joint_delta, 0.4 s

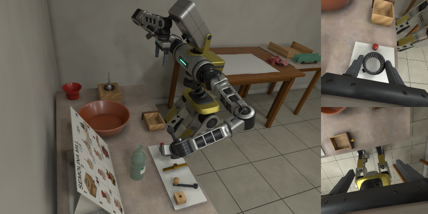R joints 122 31 -74 128 -48 97 -77, 220 -80 314, 0 0 -100, 0 -100 0, 110. L joints 65 87 -86 90 -45 77 -107, 335 379 62, -7 -70 -71, -100 10 0, 58. Torso joints 355. Base. Camera 751 1068 856, -37 -73 -57, -92 37 12

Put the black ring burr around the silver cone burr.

R500500500501500500500500 L522511545661488375723490 B500500500
